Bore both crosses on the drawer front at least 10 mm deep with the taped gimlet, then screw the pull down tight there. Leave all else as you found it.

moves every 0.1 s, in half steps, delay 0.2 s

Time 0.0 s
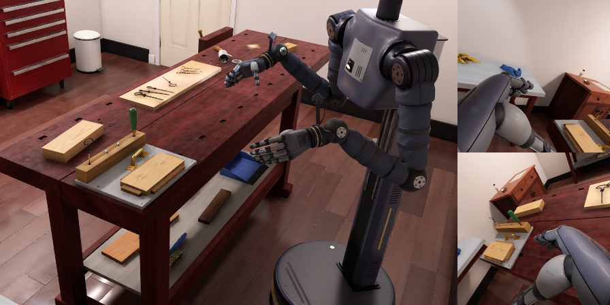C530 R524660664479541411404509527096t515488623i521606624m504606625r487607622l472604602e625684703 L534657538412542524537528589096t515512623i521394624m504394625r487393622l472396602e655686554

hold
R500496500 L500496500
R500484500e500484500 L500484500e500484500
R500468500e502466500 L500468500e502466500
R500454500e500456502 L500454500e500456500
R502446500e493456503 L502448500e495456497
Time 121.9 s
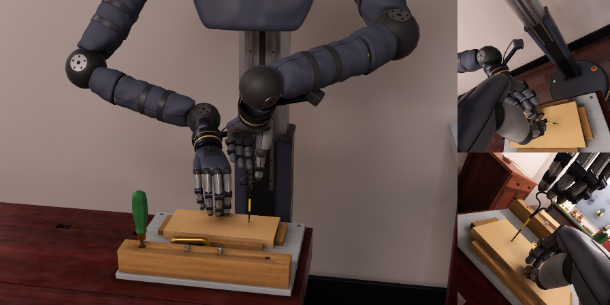C521 R493654570506592462514461409001t516539624i521555625m504555625r488556622l473558610e415597640 L510628558499600504520505402027t515474625i521432625m504432625r488431622l472429609e575567572

Rt500483504 L497516501500500500500t500496500i500504500m500505500r500505500l500505500
L498508499500498500500t500495500i500504500m500505500r500505500l500505500
L501502498500496500500t500495500i500505500m500505500r500505500l500505500
L501500498500496500500t500495500i500505500m500505500r500505500l500505500
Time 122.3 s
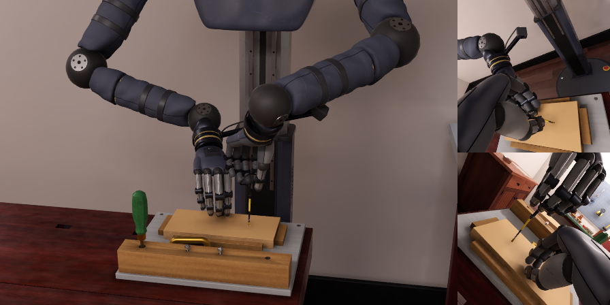C521 R493654570506592462514461409001t515539624i521555625m504555625r488556622l473558610e415597640 L510634559498600506527506404015t515467625i521437625m504438625r488438622l472436609e575570574

L500500500500496500500t500495500i500505500m500505500r500505500l501505500
L498504499500496500500t500495500i500505500m500505500r500505500l501505500
Rt500482503 L498504499500488500500t500495500i500505500m500505500r500505500l500505500
L496506503500452496500i500505500m500500499r500501500e544506511
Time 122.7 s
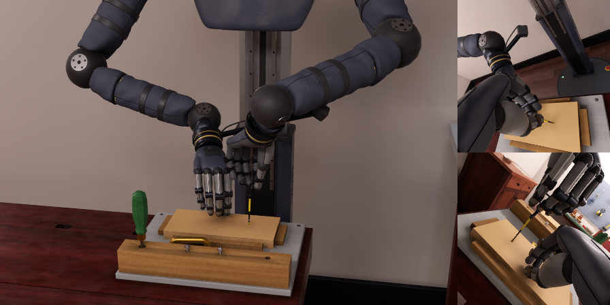C521 R493654570506592462514461409001t515540624i521555625m504555625r488556622l473558610e414597640 L510634559498600506530506405003t515462625i521443625m504444625r488444622l472442609e576570574

L496506507501416494500t501484494i499507497m500504498r500503499l500504500
L495504509503398495500t504468483i499514492m501508495r501506497
L493500508502394496500t507458473i498520488m501512494r501507497e591506534
L490498506500398496500t507462475i498520489
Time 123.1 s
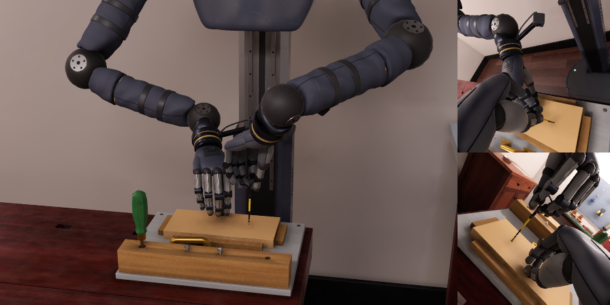C521 R493654570506592462514461409000t516540624i521555625m504555625r488556622l473558610e414597640 L509635560499600505559505420000t515459625i521448625m504446625r487446622l472447609e585572577

Rt500482503 L486496504500404496500t507465477m500512494r500502499
L485496503501408498500t506471482i497517491m500511495e542530544
L486496501501410498500t505476486i498515493m500509496e522568564
L488498498500406496500t506472483i497517492m501509495e497590576
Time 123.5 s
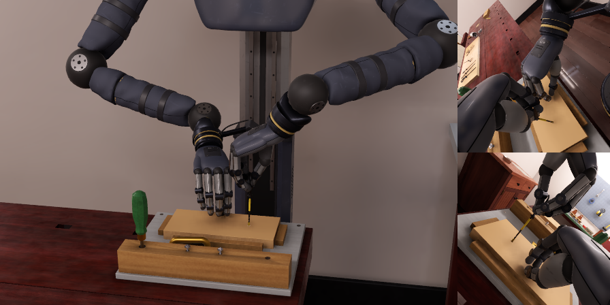C521 R493654570506592462514461409001t515539624i521555625m504555625r488556622l473558610e414597640 L507635561499600505598502482000t514451621i522448624m504447625r488452620l472449609e601573583

L488500493500402496500t506471481i495515492m501510494r500501500e477584567
Rt500481503 L488500489501398494500m501509495e460574556
Rt500481503 L492500486501394494500t505485490i497510495m501506497l500498500e441566545
L494500485498392495500t504491495i498506497m501504498
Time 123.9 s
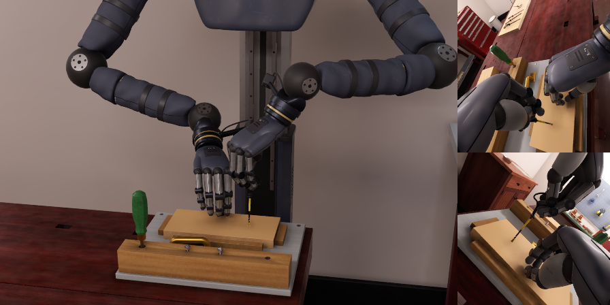C521 R493654570506592462514461409001t515540624i521555625m504555625r488556622l473558610e414597640 L505635562498600505588499548000t515440616i522454622m504451623r488452620l472449609e602589598

L496500486498394495500i498507497
L499500490498412495500t503493496i498506497m500503498r500499500l500498500
L501500494499454497500t502508502i499496500m500494500r500495501l499492501
L503498499499494497500t501530507i501481503m500484502r499479503l499483501
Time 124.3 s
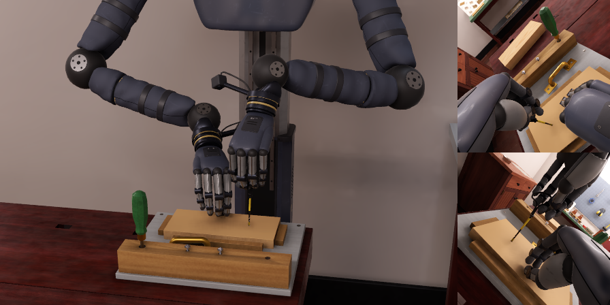C521 R493654570506592462514461409001t516539624i521555625m504555625r488556622l473558610e414597640 L503635559498600504528497596000t514440617i522453622m504450623r488452620l472448609e586602607

L504492500498510499500t501541508i501474503m500480502r498474502l499481500
Rt498482503 L504482500500520500500i500474504m500483502r500481500l501485499
L503470499499534502500i500474505r501490499l501491499
L500462500499544502500i499489501m501491500r501497499l501495499e541472472
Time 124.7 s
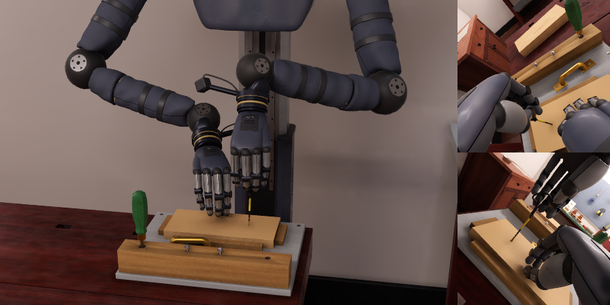C521 R493654570506592462514461409001t516539624i521555625m504555625r488556622l473558610e414597640 L503634559499600503511497599000t514444615i521452620m503443623r487434623l471432610e581604608

L501456503499546502500e542468469
Rt498482504 L503462504499558502500t500495500i500505500m500502500r500506500l500505500
L506480506499586502500
L510494508499606502500
